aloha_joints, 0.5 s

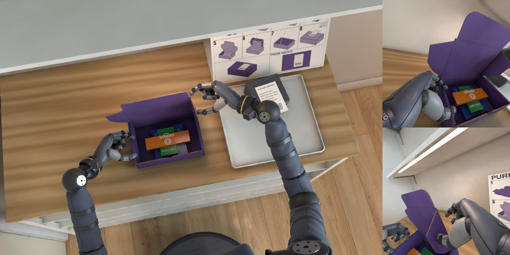R joints 27 22 -10 98 75 -55 14, 601 -101 984, 6 86 -51, 93 13 34, 30, tips 15 16 124, 15 78 125, 6 44 74, -10 40 66, -21 39 60. L joints 14 15 2 102 62 -71 21, 544 131 879, -6 -82 -56, -100 7 0, 29, tips 16 -16 124, 15 -78 125, 6 -44 74, -10 -40 66, -21 -39 59. Torso joints 665. Base. Camera 152 39 2115, 31 -9 -95, -25 -97 1
[0.239, 0.259, 0.030, 1.775, 1.080, -1.243, 0.361, 0.31, 0.016, -0.016, 0.124, 0.015, -0.078, 0.125, 0.006, -0.044, 0.074, -0.010, -0.040, 0.066, -0.021, -0.039, 0.059, 0.465, 0.388, -0.177, 1.705, 1.302, -0.953, 0.241, 0.31, 0.015, 0.016, 0.124, 0.015, 0.078, 0.125, 0.006, 0.044, 0.074, -0.010, 0.040, 0.066, -0.021, 0.039, 0.060, 0.665, 0.000, 0.000, 0.000]

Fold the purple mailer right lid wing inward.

[0.229, 0.255, 0.026, 1.757, 1.077, -1.231, 0.331, 0.33, -0.002, -0.014, 0.122, 0.015, -0.079, 0.125, 0.006, -0.044, 0.074, -0.010, -0.040, 0.066, -0.021, -0.039, 0.059, 0.470, 0.364, -0.182, 1.673, 1.330, -0.960, 0.270, 0.26, 0.015, 0.019, 0.124, 0.015, 0.073, 0.125, 0.006, 0.044, 0.074, -0.010, 0.040, 0.066, -0.021, 0.039, 0.060, 0.664, 0.000, 0.000, 0.000]
